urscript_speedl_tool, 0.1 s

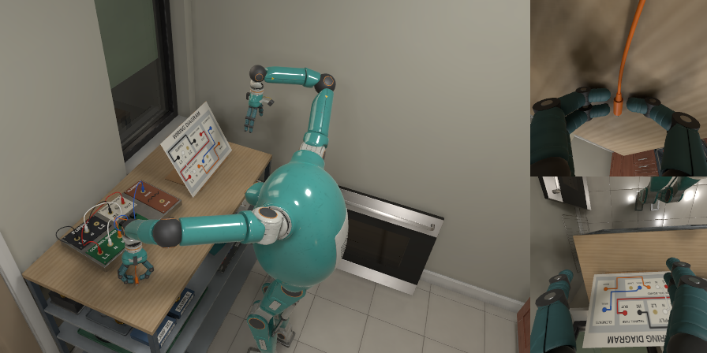R 23 1057 1647, 0 100 0, -38 0 -93, 126, tips 0 -75 146, 12 74 147, -12 74 147. L -402 1386 991, 0 97 -25, 94 8 32, 19, tips 0 18 128, 12 -18 129, -12 -18 130. Base. Camera 1386, 4 64 76, 100 -7 0

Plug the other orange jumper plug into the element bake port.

speedl(in_tool([0.000, 0.000, 0.000, 0.00, 0.00, 0.00]), a=5) # right
rq_move(0) # right
set_thumb([0.000, 0.000, 0.000]) # right
set_index([0.000, 0.000, 0.000]) # right
set_middle([0.000, 0.000, 0.000]) # right
speedl(in_tool([0.000, 0.000, 0.000, 0.00, 0.00, 0.00]), a=5) # left
rq_move(255) # left
set_thumb([0.000, -0.059, -0.042]) # left
set_index([0.000, 0.054, -0.032]) # left
set_middle([0.000, 0.047, -0.031]) # left
set_base([0.000, 0.000, 0.00])
